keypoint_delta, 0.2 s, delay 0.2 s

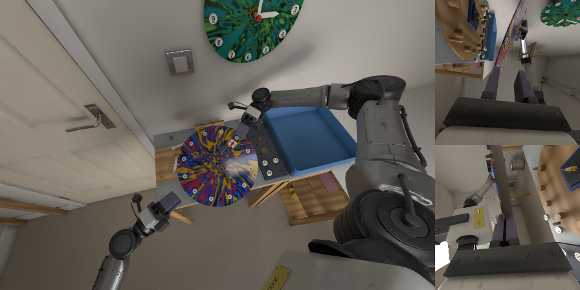R 86 503 344, -55 26 -79, 6 96 27, 2. L -145 549 112, 72 0 69, 0 -100 0, 30. Base. Head -43 59. Camera 693, 0 86 51, 100 0 0

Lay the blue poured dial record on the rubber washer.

R512538500489472506487465498 L500500500 B500500500 E500500
